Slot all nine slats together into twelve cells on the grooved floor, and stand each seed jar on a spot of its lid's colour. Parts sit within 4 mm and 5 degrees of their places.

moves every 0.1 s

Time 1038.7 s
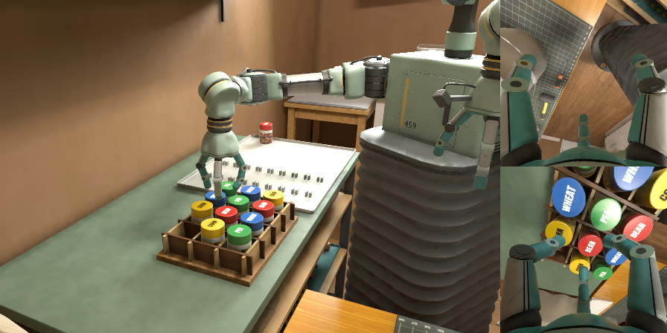C522 R481611490499600500584501446064t500460647i535520647m466520646e501562554 L599568418500600500447500585142t500582647i571459647m429459647e646534372

R514500578
R515500578
R515499578
R514499578
R514499578
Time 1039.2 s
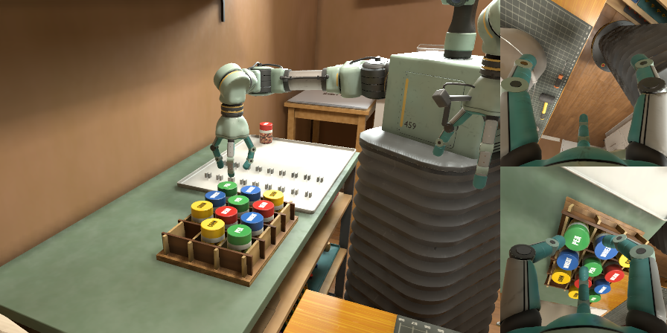C522 R487611525499600500584500446064t500460647i535520647m466520646e508563588 L599568418500600500447500585142t500582647i571459647m429459647e646534373

R514500578
R514499577
R515499577
R515499577
R515499577
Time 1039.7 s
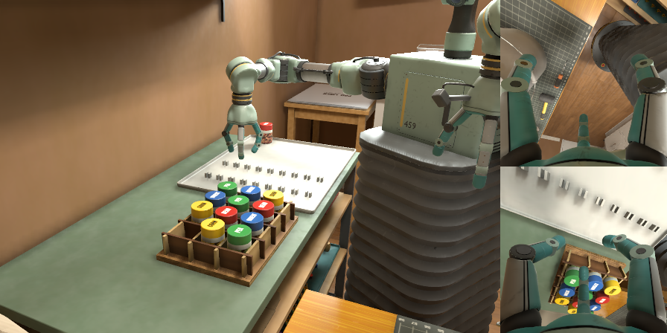C522 R493611560500600500584500446064t500460647i535520647m466520646e527558618 L599568419500600500447500585142t500582647i571459647m429459647e645534373

R514499577
R514498577
R514499577
R515499577
R515499577
